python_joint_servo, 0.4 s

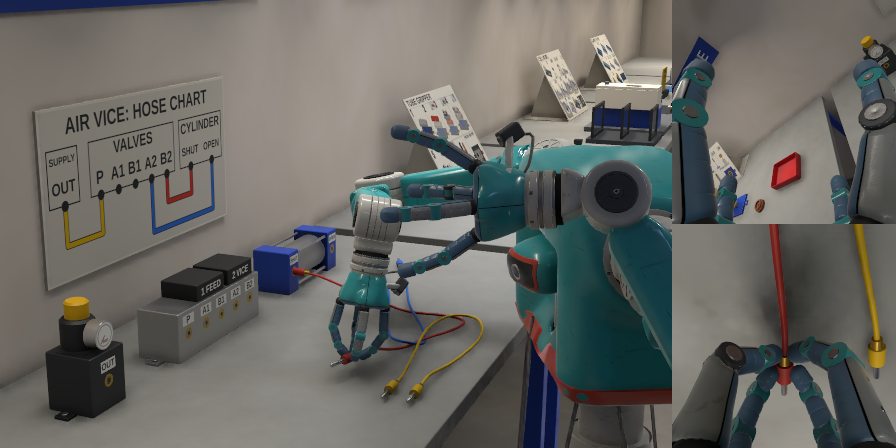R joints 71 36 -64 116 70 -88 -1, 396 -52 36, 17 17 -97, -4 99 16, 13, tips 0 -11 122, 13 0 122, 0 16 123, -15 0 123. L joints -4 66 61 139 -98 64 -70, 356 420 385, 97 -25 -7, -25 -97 -4, 126, tips 0 73 123, 73 0 123, 0 -73 123, -73 0 123. Torso joints 427. Base. Camera 434 1466 623, -1 -97 -24, -100 1 0
right.servo_j([1.246, 0.622, -1.116, 2.021, 1.216, -1.542, -0.018])
right.gripper.move(0.013)
right.move_thumb(0.000, -0.011, 0.122)
right.move_index(0.013, 0.000, 0.122)
right.move_middle(0.000, 0.016, 0.123)
right.move_ring(-0.015, 0.000, 0.123)
left.servo_j([-0.067, 1.157, 1.070, 2.431, -1.712, 1.113, -1.221])
left.gripper.move(0.126)
left.move_thumb(0.000, 0.073, 0.123)
left.move_index(0.073, 0.000, 0.123)
left.move_middle(0.000, -0.073, 0.123)
left.move_ring(-0.073, 0.000, 0.123)
torso.move(0.427)
base.move(0.000, 0.000, 0.000)

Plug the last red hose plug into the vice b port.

right.servo_j([1.300, 0.665, -1.045, 2.082, 1.314, -1.603, 0.011])
right.gripper.move(0.000)
right.move_thumb(0.000, -0.002, 0.116)
right.move_index(-0.001, 0.000, 0.114)
right.move_middle(0.000, -0.002, 0.113)
right.move_ring(0.004, 0.000, 0.113)
